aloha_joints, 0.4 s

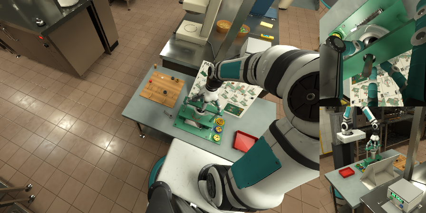R joints -20 11 126 -4 46 21, 438 129 246, -3 -6 -100, 100 4 -3, 40, tips 0 -38 147, 101 -34 139, 13 19 146, -13 18 147, -91 -30 144. Torso joints 722. Base. Camera 0 214 890, 43 19 -88, 41 -91 0
[-0.358, 0.196, 2.199, -0.070, 0.796, 0.367, 0.25, 0.000, -0.038, 0.147, 0.101, -0.034, 0.139, 0.013, 0.019, 0.146, -0.013, 0.018, 0.147, -0.091, -0.030, 0.144, 0.722, 0.000, 0.000, 0.000]

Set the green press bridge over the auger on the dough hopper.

[-0.357, 0.186, 2.198, -0.065, 0.805, 0.363, 0.38, 0.000, -0.041, 0.147, 0.111, -0.037, 0.130, 0.022, 0.029, 0.146, -0.021, 0.029, 0.147, -0.111, -0.036, 0.131, 0.722, 0.000, 0.000, 0.000]
